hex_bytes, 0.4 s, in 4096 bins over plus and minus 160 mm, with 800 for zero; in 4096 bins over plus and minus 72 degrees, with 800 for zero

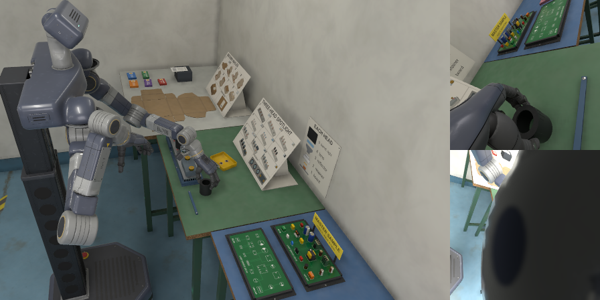R -267 739 965, 0 100 1, 42 -1 91, 96, tips 15 -12 123, 21 106 124, 4 106 125, -13 107 122, -28 104 102. L -15 1049 1224, 0 100 -1, -89 0 46, 50, tips 15 -14 124, 24 -79 126, 6 -79 125, -10 -40 58, -22 -41 53. Base. Camera 1106, 4 57 82, 100 -7 0

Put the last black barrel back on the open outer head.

80080080080080080000080080080080080080080080080080080080080080080072692E52C8017FE6D5A278008008008008008008008008007F47EE7ED7FE7FA7F4800800800
